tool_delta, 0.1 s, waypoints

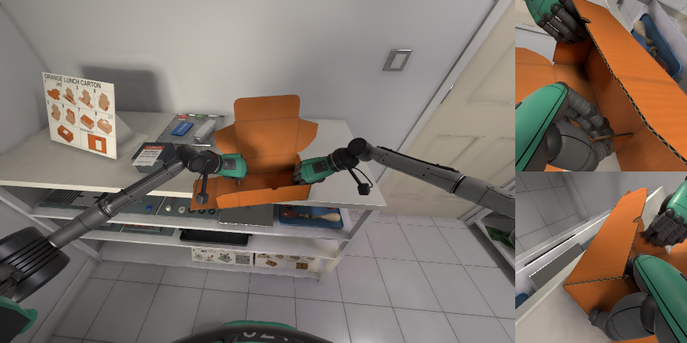R 165 497 438, -7 92 38, -98 0 -19, 5, tips 15 40 124, 21 60 125, 4 60 124, -12 59 122, -27 61 109. L -75 476 455, -6 85 52, -99 1 -13, 0, tips 15 -38 123, 22 -49 124, 4 -52 125, -13 -53 122, -28 -52 109. Base. Head 3 43. Camera 1426, 0 70 71, 100 0 0

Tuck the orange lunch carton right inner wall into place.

R500498500501500501495t499512496i499492497m500495498r500496499l500500501 L508502506500491500500t504471486i498513493m500508496r501506498l501500501 B500500500 E497498
